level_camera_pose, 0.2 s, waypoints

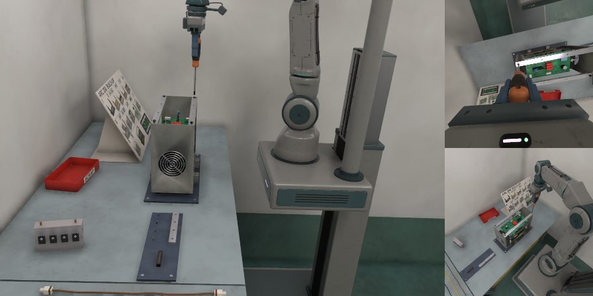R -81 225 1431, 0 100 0, -8 0 -100, 31. Base. Camera 639, 2 38 93, 100 -6 0
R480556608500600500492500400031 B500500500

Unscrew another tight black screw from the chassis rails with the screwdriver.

R480558608500600500493500400022 B500500499
